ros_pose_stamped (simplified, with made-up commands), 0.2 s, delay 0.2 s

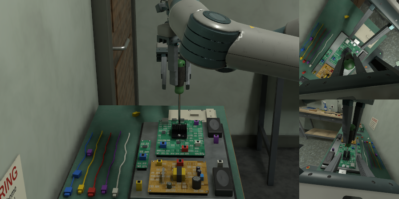R 554 -35 145, -3 88 -47, 100 4 0, 60. L 542 34 189, 0 0 -100, -65 -76 0, 33. Base. Camera 497 1234 629, 10 -92 -39, -99 -10 -2
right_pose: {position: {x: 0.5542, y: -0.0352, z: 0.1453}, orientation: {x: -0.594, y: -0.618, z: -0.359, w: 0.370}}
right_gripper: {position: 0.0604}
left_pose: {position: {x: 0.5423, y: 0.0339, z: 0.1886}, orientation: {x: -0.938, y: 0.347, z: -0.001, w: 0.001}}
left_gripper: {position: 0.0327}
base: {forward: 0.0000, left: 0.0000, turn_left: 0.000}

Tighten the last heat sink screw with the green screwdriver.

right_pose: {position: {x: 0.5545, y: -0.0351, z: 0.1450}, orientation: {x: -0.594, y: -0.618, z: -0.359, w: 0.369}}
left_pose: {position: {x: 0.5427, y: 0.0357, z: 0.1917}, orientation: {x: -0.976, y: 0.218, z: 0.002, w: 0.004}}
left_gripper: {position: 0.0228}
base: {forward: 0.0001, left: 0.0001, turn_left: 0.000}
